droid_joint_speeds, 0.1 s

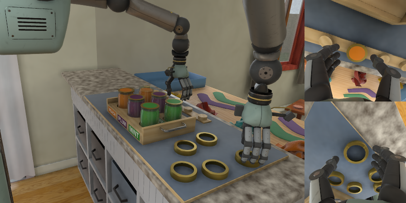R joints 96 50 -125 83 -60 8 -104, 554 -398 52, 0 1 -100, -66 -75 0, 85, tips 0 -52 145, 23 51 146, 0 51 147, -23 50 147. L joints 89 1 -119 47 -66 19 62, 655 66 68, -1 -2 -100, -20 98 -2, 78, tips 0 49 145, 23 -47 147, 0 -47 147, -23 -47 147. Torso joints 840. Camera -21 -736 399, 52 78 -34, 84 -54 4

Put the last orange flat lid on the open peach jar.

[0.00, -0.01, 0.00, -0.01, 0.00, 0.00, 0.00, 0.31, 0.000, 0.000, 0.000, 0.000, 0.000, 0.000, 0.000, 0.000, 0.000, 0.000, 0.000, 0.000, -0.09, -0.05, -0.01, -0.21, 0.01, 0.04, 0.08, 0.37, 0.000, 0.000, 0.000, 0.000, 0.000, 0.000, 0.000, 0.000, 0.000, 0.000, 0.000, 0.000, 0.000]
